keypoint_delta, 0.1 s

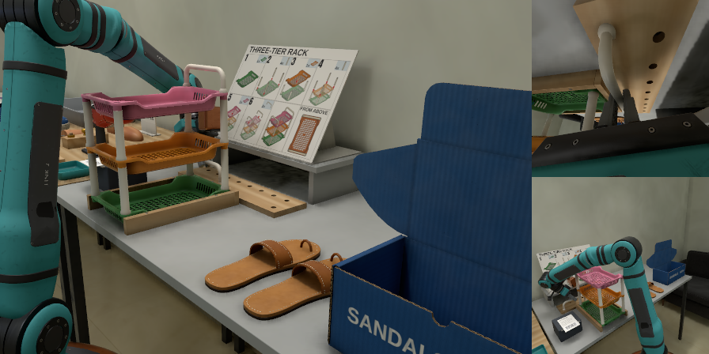R -163 354 1296, 29 80 -53, 75 15 64, 11. Base. Camera 1195, 0 29 96, 100 -1 0

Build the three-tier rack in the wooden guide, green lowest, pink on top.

R500498500509501506492498492 B500500500
